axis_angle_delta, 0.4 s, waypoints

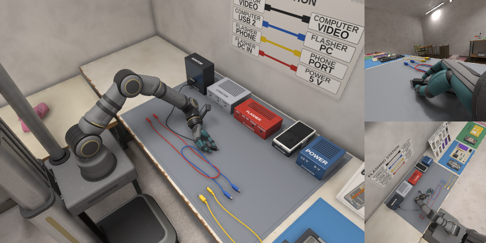R 463 -227 11, 23 -82 -53, -89 -39 22, 12, tips 16 23 104, 13 58 105, 5 36 63. Base. Camera 73 -718 796, 35 62 -70, 81 -57 -11

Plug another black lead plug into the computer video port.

position: -0.1 -0.2 -0.2; rotation: 0.29 0.82 -0.49 0.3; gripper: 0.6; thumb: -0.3 0.3 0.0; index: 0.0 -0.4 0.0; middle: 0.0 0.0 0.0
base: 0.0 0.0 0.0
